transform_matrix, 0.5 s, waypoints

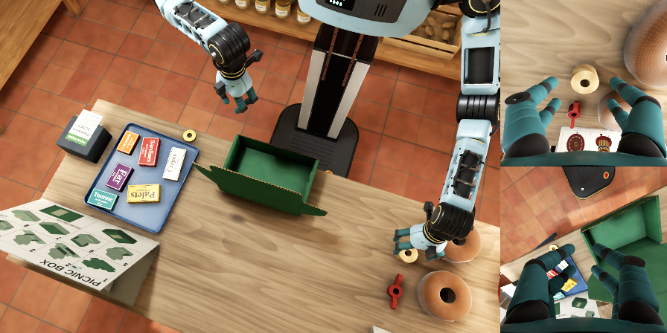R 364 -218 1143, 0 0 -100, 42 91 0, 23, tips 18 -20 131, 19 20 131, -19 19 131, -19 -20 131. L 531 356 937, 14 3 -99, -18 98 0, 71, tips 19 44 131, 19 -43 131, -19 -44 131, -19 44 131. Base. Camera 797 9 1960, -31 -15 -94, -35 94 -3
right matrix: -0.907 0.421 -0.001 0.364 0.421 0.907 0.002 -0.218 0.002 0.002 -1.000 1.143; gripper: 0.023; thumb: 0.018 -0.020 0.131; index: 0.019 0.020 0.131; middle: -0.019 0.019 0.131; ring: -0.019 -0.020 0.131
left matrix: -0.973 -0.179 0.143 0.531 -0.177 0.984 0.031 0.356 -0.146 0.005 -0.989 0.937; gripper: 0.071; thumb: 0.019 0.044 0.131; index: 0.019 -0.043 0.131; middle: -0.019 -0.044 0.131; ring: -0.019 0.044 0.131
base: 0.000 0.000 0.000

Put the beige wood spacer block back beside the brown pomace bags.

right matrix: -0.907 0.421 -0.001 0.364 0.421 0.907 0.002 -0.219 0.002 0.001 -1.000 1.143; middle: -0.019 0.020 0.131
left matrix: -0.973 -0.179 0.144 0.529 -0.177 0.984 0.031 0.355 -0.147 0.004 -0.989 0.891
